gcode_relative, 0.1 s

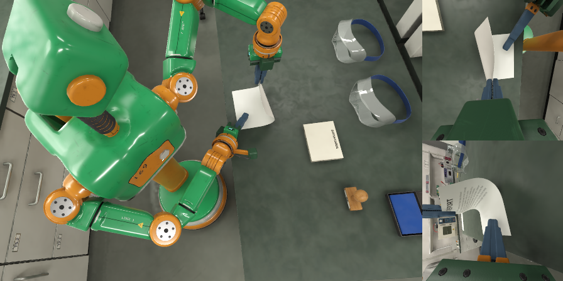R 179 300 866, -22 85 -49, 12 -47 -87, 0. L 159 397 945, -6 -5 -100, -68 -73 8, 2. Camera 407 18 1610, -33 19 -93, 75 64 -13

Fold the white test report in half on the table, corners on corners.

T1 G91 G1 X0.0 Y0.0 Z0.0 A0.0 B0.0 C0.0 S0.2
T2 G91 G1 X0.0 Y0.0 Z0.0 A0.0 B0.0 C0.0 S0.4
